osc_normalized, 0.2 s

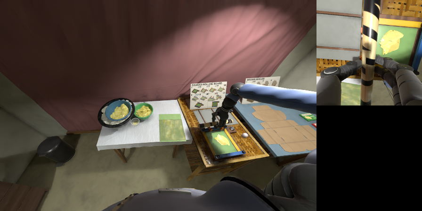R 583 -596 163, -1 0 -100, -100 -1 1, 31, tips 0 -30 176, 15 24 178, -15 23 178. Base. Camera 137 -23 935, 69 -10 -72, -16 -99 -1

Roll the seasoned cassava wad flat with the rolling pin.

[-0.242, 0.050, -0.055, -0.002, -0.011, -0.013, 0.79, 0.000, 0.000, 0.000, 0.000, 0.000, 0.000, 0.000, 0.000, 0.000, 0.000, 0.000, 0.000]
